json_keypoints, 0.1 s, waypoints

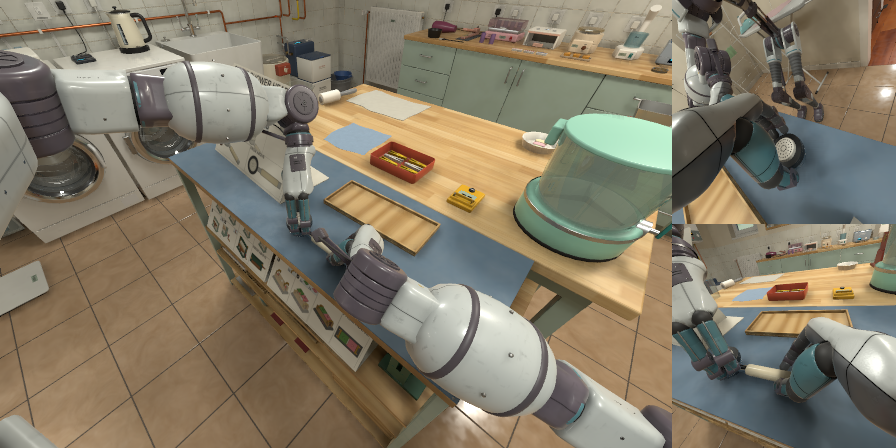R 610 193 22, 19 61 -77, 95 -30 0, 7, tips 22 38 153, 24 74 155, 9 56 78. L 658 324 48, 0 0 -100, 83 56 0, 69, tips 22 -13 153, 34 -103 155, 9 -103 154. Base. Head 24 44. Camera 232 33 515, 65 29 -70, 40 -91 0
{"right": {"points": [587.2, 120.0, 113.8, 597.4, 197.6, 21.8, 623.4, 189.4, 21.8], "thumb": [21.5, 37.5, 153.4], "index": [23.8, 74.2, 154.7], "middle": [8.7, 56.3, 78.4]}, "left": {"points": [657.8, 323.2, 167.5, 694.8, 348.5, 47.5, 620.6, 298.6, 47.5], "thumb": [21.6, -13.3, 153.1], "index": [33.7, -103.0, 154.8], "middle": [9.1, -103.2, 154.4]}, "base": [0.0, 0.0, 0.000], "head": [0.417, 0.775]}

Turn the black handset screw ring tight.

{"right": {"points": [587.5, 120.0, 112.4, 601.4, 196.2, 20.2, 620.5, 190.3, 20.3], "thumb": [19.9, 51.4, 149.5], "index": [25.9, 61.7, 150.7], "middle": [8.7, 55.3, 79.1]}, "left": {"points": [656.8, 321.7, 163.0, 685.3, 338.1, 43.0, 628.1, 306.2, 42.9], "thumb": [21.5, -20.3, 153.0], "index": [33.4, -96.5, 154.9], "middle": [9.1, -95.9, 154.4]}, "base": [0.0, 0.3, 0.000], "head": [0.416, 0.775]}
